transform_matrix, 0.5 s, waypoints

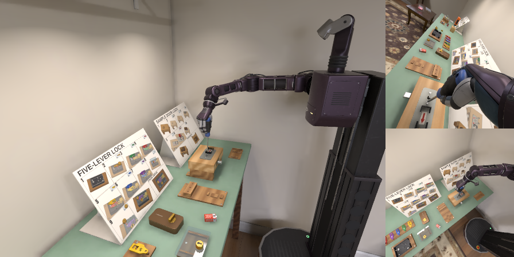R 590 -2 236, -10 3 -99, 49 87 -2, 20, tips 12 21 104, 19 54 105, 5 53 105, -8 36 47, -18 35 43. Base. Camera 479 1021 652, 16 -92 -37, -99 -17 -2
matrix: -0.865 0.492 -0.100 0.590 0.491 0.871 0.034 -0.002 0.104 -0.020 -0.994 0.236; gripper: 0.020; thumb: 0.012 0.021 0.104; index: 0.019 0.054 0.105; middle: 0.005 0.053 0.105; ring: -0.008 0.036 0.047; little: -0.018 0.035 0.043
base: 0.000 0.000 0.000

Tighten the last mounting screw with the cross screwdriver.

matrix: -0.270 0.960 -0.067 0.588 0.958 0.275 0.083 -0.005 0.098 -0.041 -0.994 0.228; gripper: 0.005; thumb: 0.012 0.038 0.099; index: 0.018 0.045 0.103; middle: 0.005 0.045 0.101; ring: -0.008 0.035 0.047; little: -0.018 0.034 0.043
